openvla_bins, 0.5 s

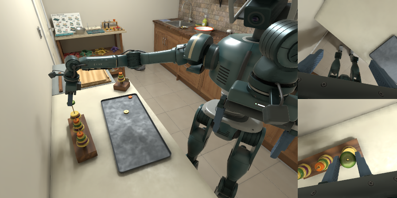R -406 12 869, -27 84 47, -33 -54 77, 37. L 211 87 375, 0 82 57, -80 -35 49, 110. Base. Camera 690, 0 -82 -57

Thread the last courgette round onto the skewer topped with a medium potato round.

128 140 136 128 128 128 80 128 128 128 128 128 128 255 128 128 128
